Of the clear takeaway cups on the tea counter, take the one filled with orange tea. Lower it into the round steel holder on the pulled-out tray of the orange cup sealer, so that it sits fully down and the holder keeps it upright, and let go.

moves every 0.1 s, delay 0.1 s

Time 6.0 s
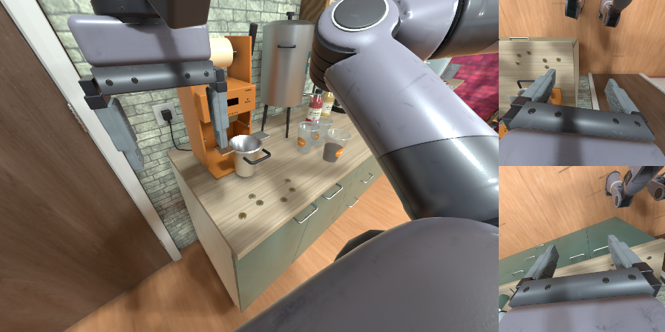C538 R603549302500600500411500455094e533503318 L480531298500600500411500454094e426488251

hold
R499501504
R498502512
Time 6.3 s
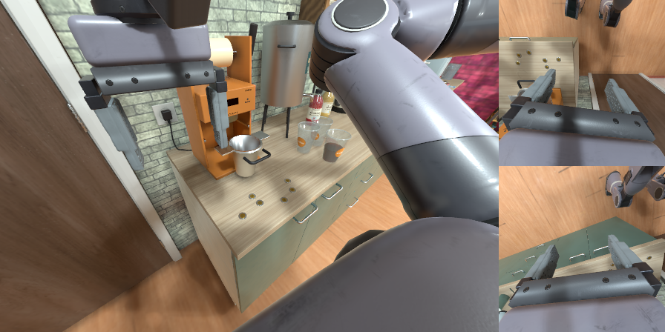C538 R603549302500600500411500455094e533503318 L480531298500600500411500454094e426488251

R496503525501499501500
R494505539502499501500
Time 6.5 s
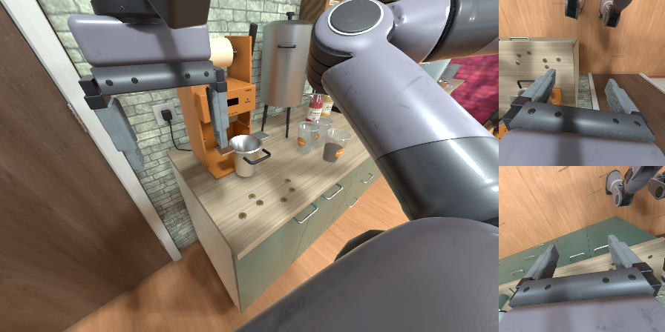C538 R602549305500600500411500455094e532504318 L480531298500600500411500454094e426488251

R492507548502499501500
R492507551502498501500e494508501
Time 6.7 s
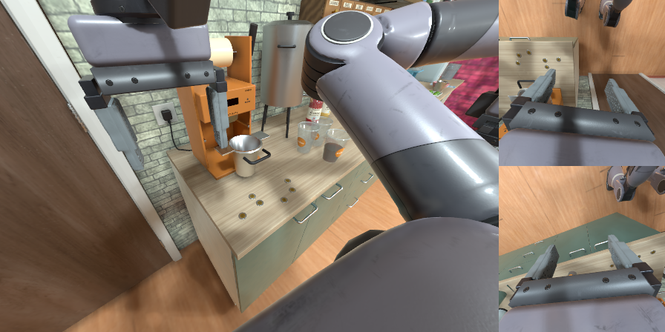C538 R601550314499600502411500455094e531507319 L480531298500600500411500454094e426488251

R492507552503498502500e496497497
R492507553e500496498
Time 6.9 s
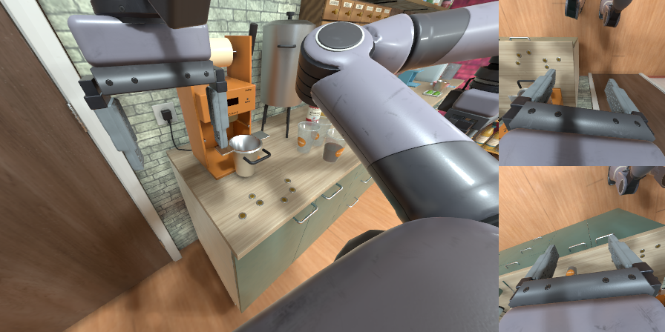C538 R600552325498600502412499453094e529509319 L480531298500600500411500454094e426488251

R491507554503499501500
R492507554503498501500
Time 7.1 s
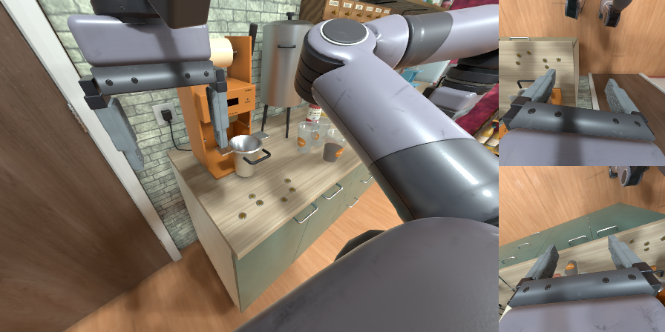C538 R598553336497600504412499453094e529508319 L480531298500600500411500454094e426488251

R492507553503498502500
R492507553503499502500
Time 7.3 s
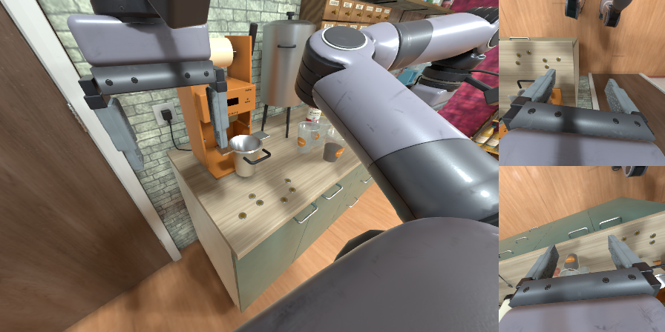C538 R597555347496600506413499451094e530510320 L480531298500600500411500454094e426488251

R492508554503499501500
R492508554503499501500
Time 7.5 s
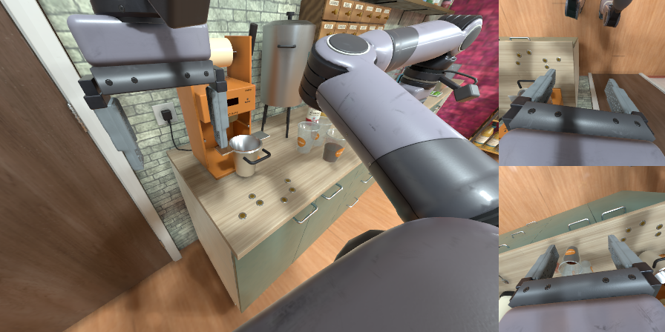C538 R595556358495600508413499451094e533512322 L480531298500600500411500454094e426488251

R493509553503499501500
R493510552503498501500
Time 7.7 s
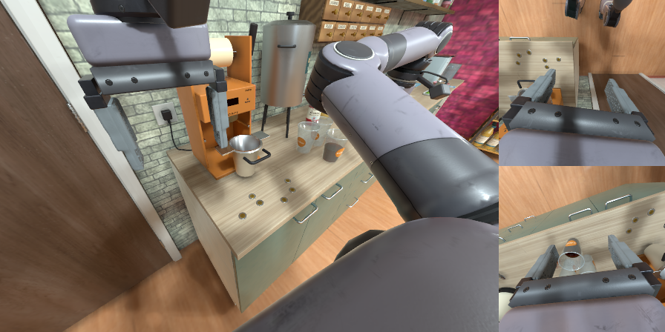C538 R593558370494599509413499450094e536514324 L480531298500600500411500454094e426488251

R493513552503498501500
R493517551503499501500
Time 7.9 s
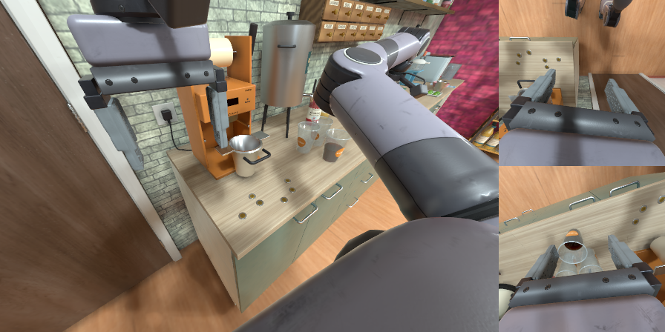C538 R592560381493599510414499448094e541516326 L480531298500600500411500454094e426488251

R494520545503499501500
R496524536503499501500
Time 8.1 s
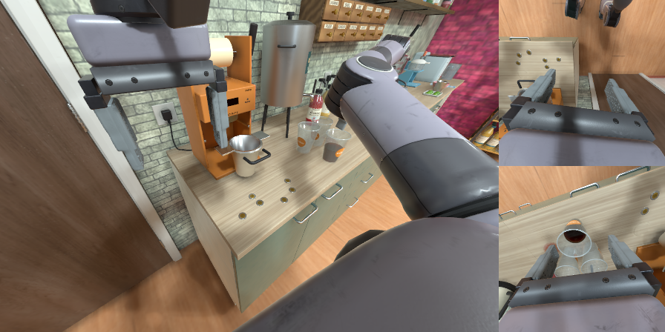C538 R590564391492599512415500448094e548519328 L480531298500600500411500454094e426488251

R497521523503499501500
R500516512
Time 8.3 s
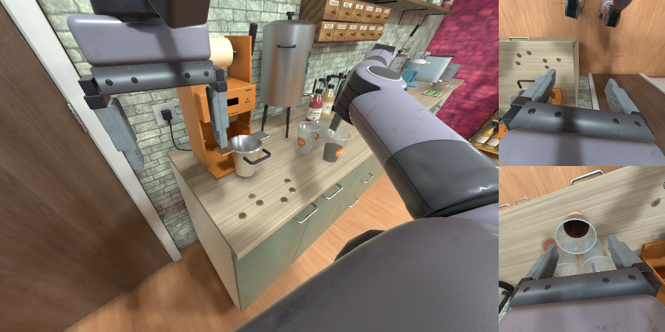C538 R589569398491599513415500447094e554522329 L480531298500600500411500454094e426488251

R501509504
hold
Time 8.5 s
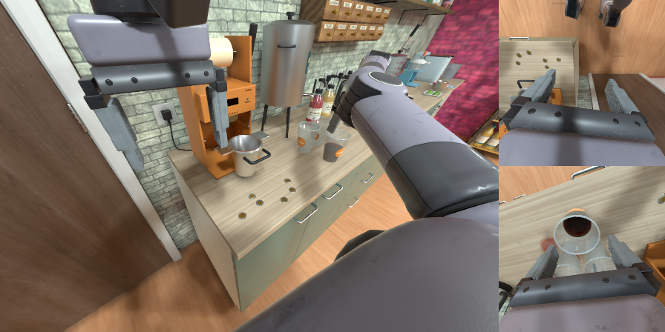C538 R589572400491599514415500447094e557524330 L480531298500600500411500454094e426488251

hold
R500500501
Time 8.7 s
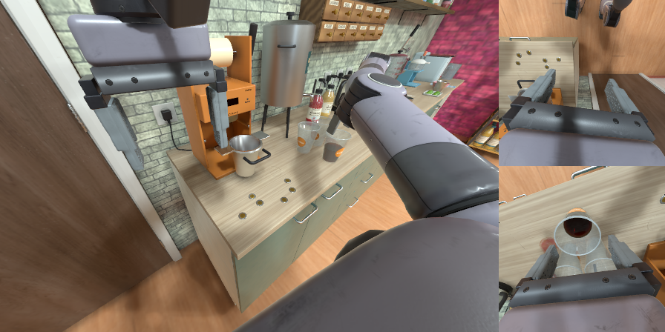C538 R589572399491599515415500447094e556525330 L480531298500600500411500454094e426488251

R502503501
R504506502
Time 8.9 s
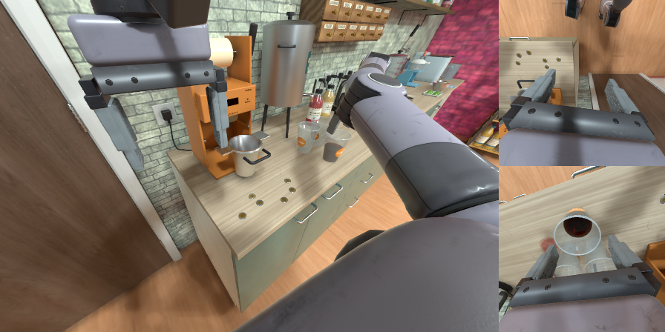C538 R589572400491599515415500447094e557525330 L480531298500600500411500454094e426488251

R505509502
R504511501
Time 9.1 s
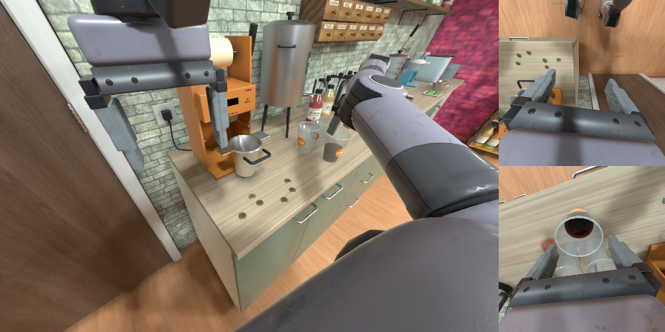C538 R590574400491599515415500447094e557526330 L480531298500600500411500454094e426488251

R502510500
R500508500
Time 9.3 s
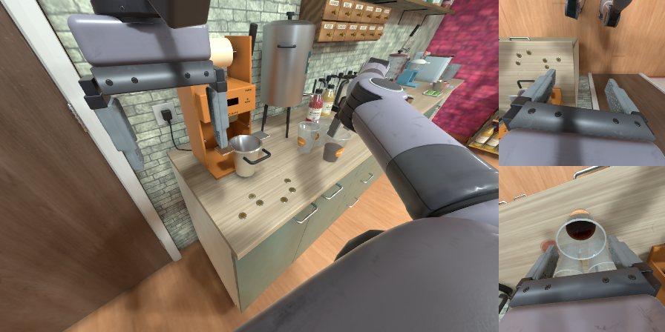C538 R591576400491599515415500447094e558527330 L480531298500600500411500454094e426488251

R499507500
R500506500
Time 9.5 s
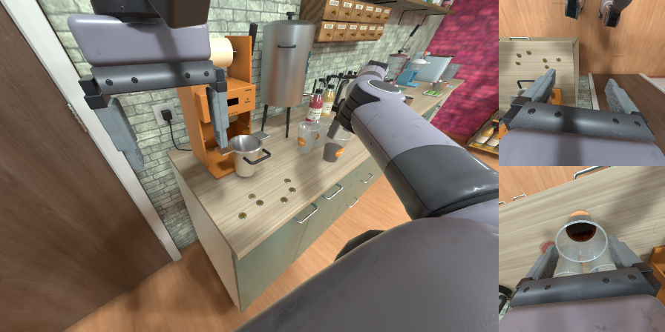C538 R591578400491599515415500447094e558528331 L480531298500600500411500454094e426488251

hold
R500501500
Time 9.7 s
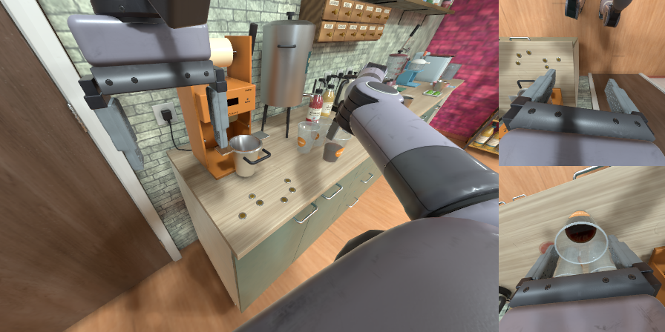C538 R591579400491599515415500447094e558528331 L480531298500600500411500454094e426488251

R500500500500500500497
hold
hold
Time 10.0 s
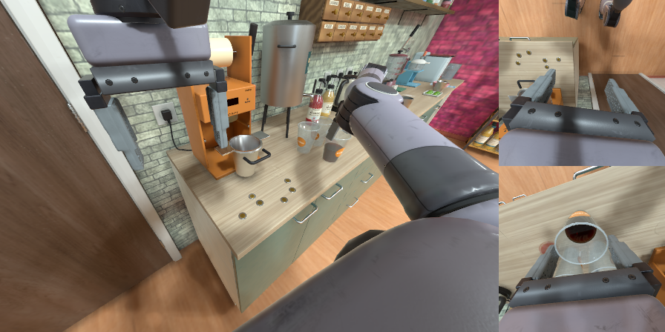C538 R591579400491599515415500447094e558529331 L480531298500600500411500454094e426488251

hold
R500500500500500500497
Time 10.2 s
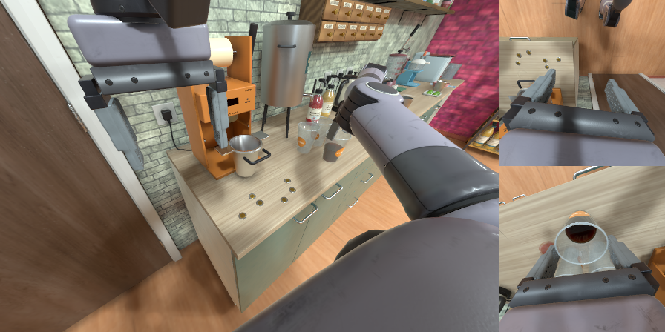C538 R591579400491599515415500447092e558529331 L480531298500600500411500454094e426488251

hold
R500500500500500500497
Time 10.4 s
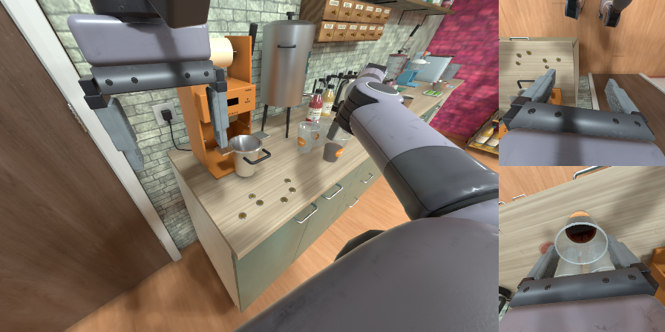C538 R591579400491599515415500447091e558529331 L480531298500600500411500454094e426488251

R500500500500500500497
R500500500500500500497
R500500500500500500497
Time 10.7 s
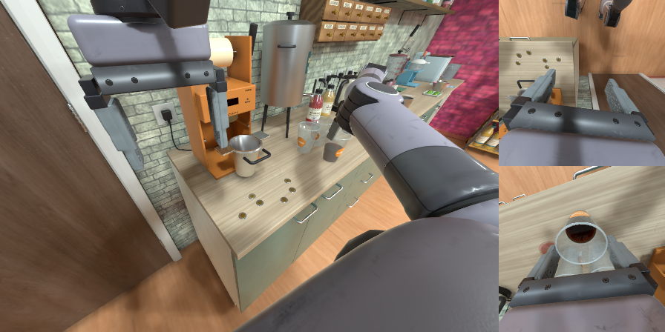C538 R591579400491599515415500447089e558529331 L480531298500600500411500454094e426488251

R500500500500500500497
R500500500500500500497
R500500500500500500497e502494500
R500500500500500500497e504487499
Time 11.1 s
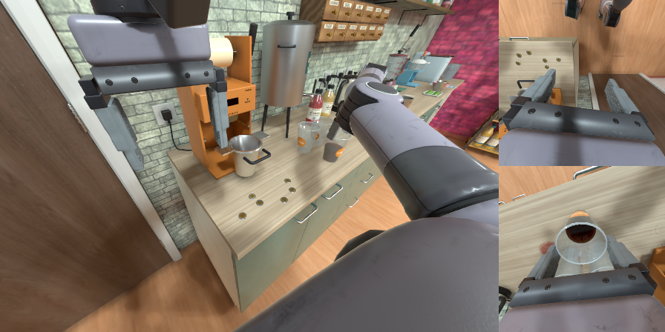C538 R591579400491599515415500447089e558529331 L480531298500600500411500454094e426488251

R501500501500500500497e506486497
R501499501500500500497e506487497
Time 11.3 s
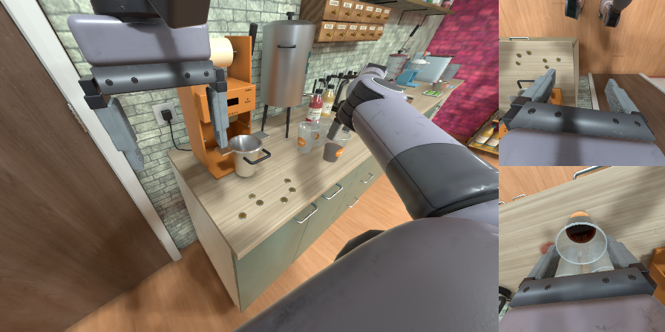C538 R591579400491599515415500447088e558526330 L480531298500600500411500454094e426488251

R501499500500500500497e506487497
R501499500501501500497e507486498
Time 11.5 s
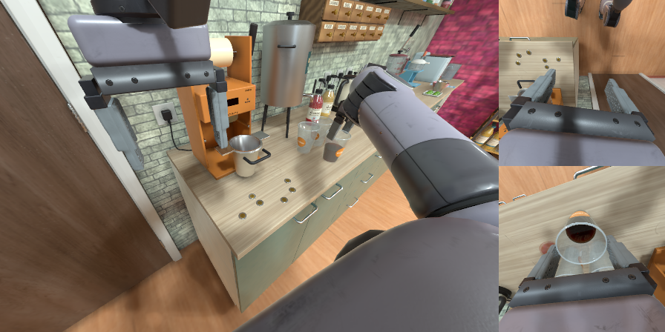C538 R591579400491599514415500447088e560524330 L480531298500600500411500454094e426488251

R501498500500501500497e507489496
R500495499500500500497e505491498
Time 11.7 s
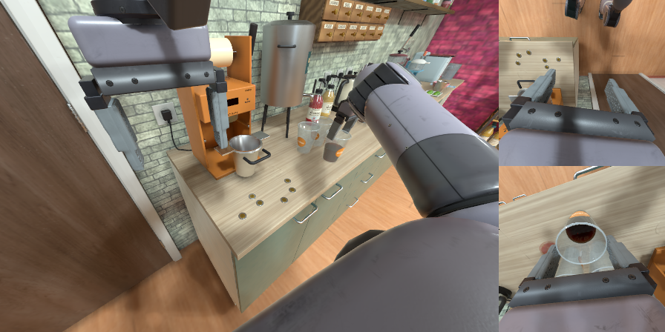C538 R591579400491599515415500447088e561521329 L480531298500600500411500454094e426488251

R499490499500499500497e501492498
R499483497500499500497
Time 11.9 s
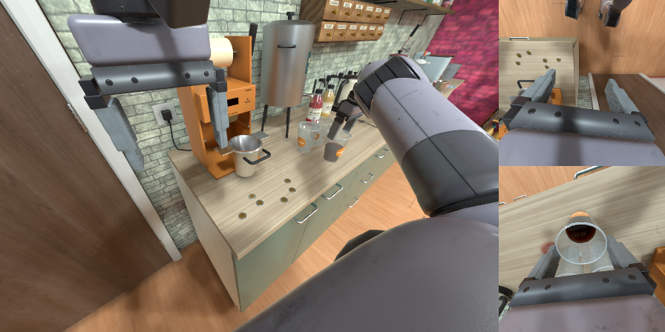C538 R591579400491599514415500447088e562519328 L480531298500600500411500454094e426488251

R498475496500499500497
R495466493500498500497
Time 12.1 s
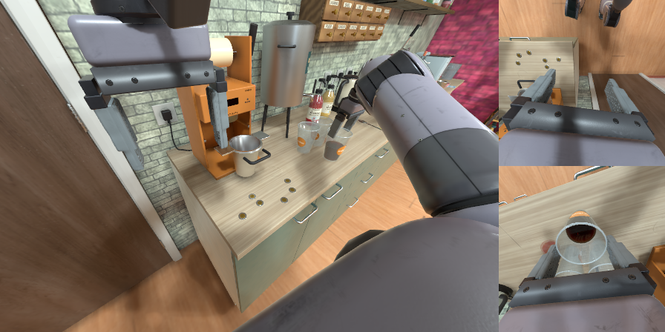C538 R591576400491599514416500446088e562517328 L480531298500600500411500454094e426488251

R491459492500496500497
R487454490501494500497
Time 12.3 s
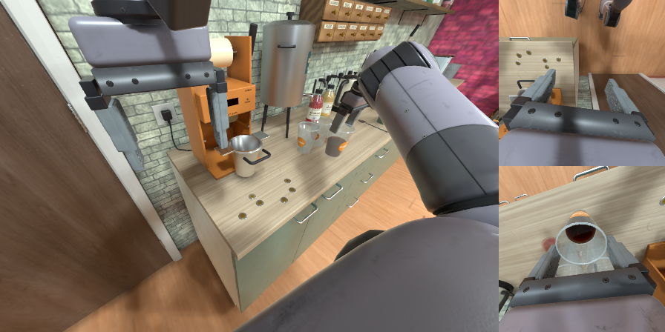C538 R590570398491599514416500445088e561513327 L480531298500600500411500454094e426488251

R482455489500493500497
R475458488500492500497
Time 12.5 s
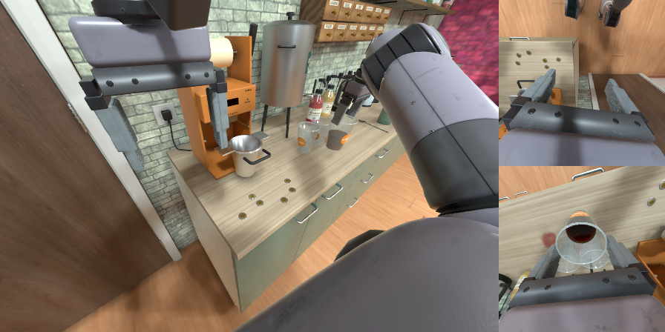C538 R588560397490598514419500442088e559508325 L480531298500600500411500454094e426488251

R469463488500490500497
R462468487500489500497
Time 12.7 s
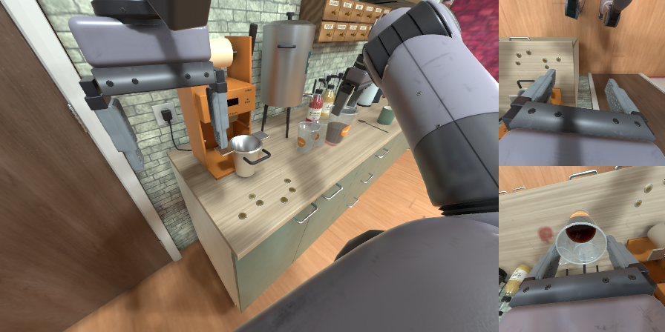C538 R583551394489598514422500437088e556503322 L480531298500600500411500454094e426488251

R457474487500488500497
R453480487500488500497
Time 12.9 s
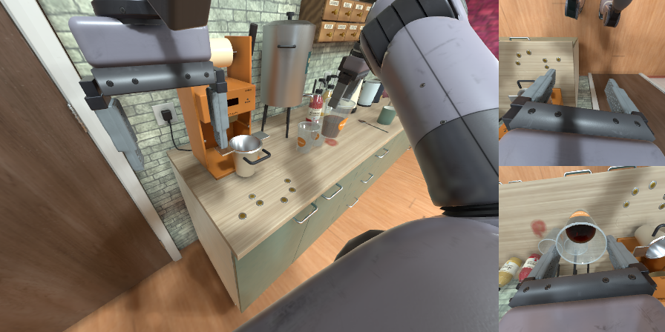C538 R575544392488598513427500431088e551499320 L480531298500600500411500454094e426488251

R451486488500487500497e473488485
R450491488500487500497e474490485
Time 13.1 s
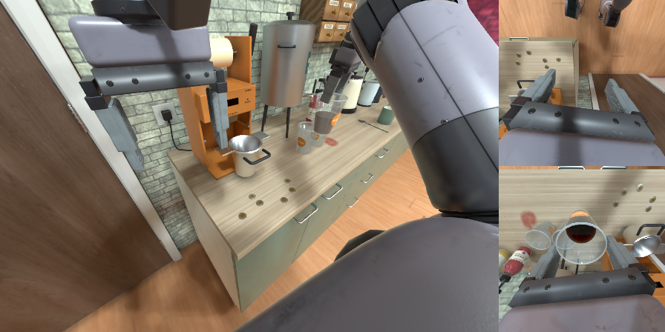C538 R565540389487598512434500425088e544496316 L480531298500600500411500454094e426488251

R449494488500487500497
R448497489499488500497
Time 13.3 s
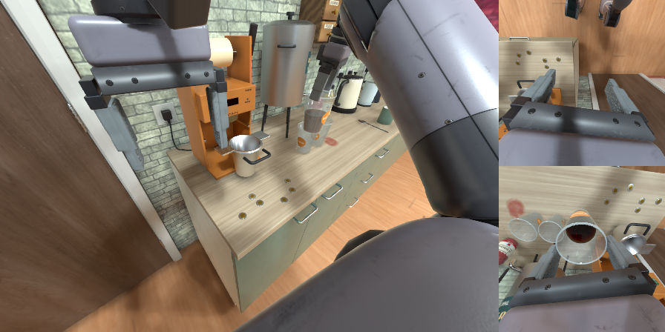C538 R555538387486598511441500419088e538494313 L480531298500600500411500454094e426488251

R448499489499488500497
R448501489500488500497
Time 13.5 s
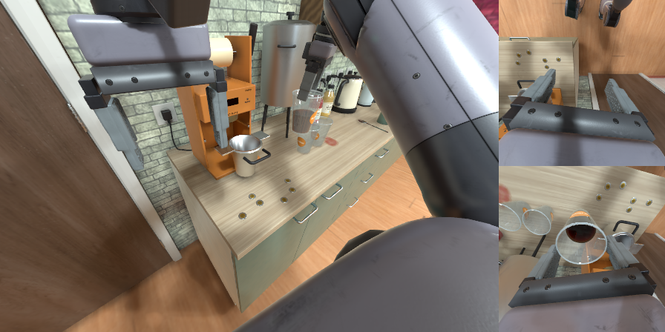C538 R544537384485599509449500414088e533493310 L480531298500600500411500454094e426488251

R448501489500489501497
R448501489500490500497
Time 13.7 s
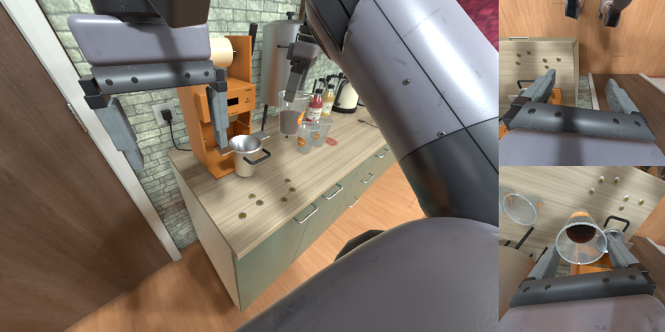C538 R533537382485599508457500410088e527494308 L480531298500600500411500454094e426488251

R449501490500491500497e483503491
R452501491500493500497
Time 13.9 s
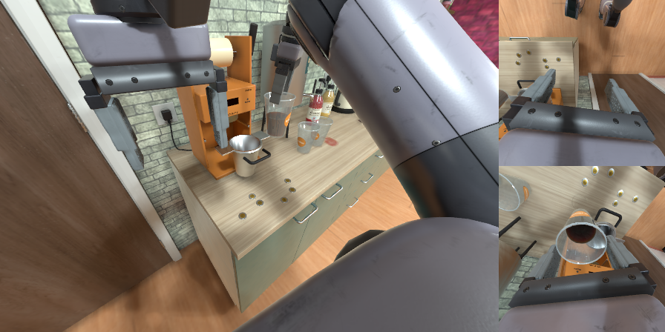C538 R522538380484599506464500407088e522495305 L480531298500600500411500454094e426488251

R458500491500495500497
R466501493500496500497
